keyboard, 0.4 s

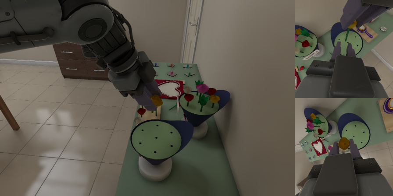R 16 259 363, 47 86 19, -32 37 -87, 36. L -9 296 423, 61 58 -54, -76 21 -62, 22. Base. Camera 559, 0 58 82, 100 0 0

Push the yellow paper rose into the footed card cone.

R> d26 f15 s11 k4 e7 j1 x2 L> d9 f8 w60 k3 q5 j4
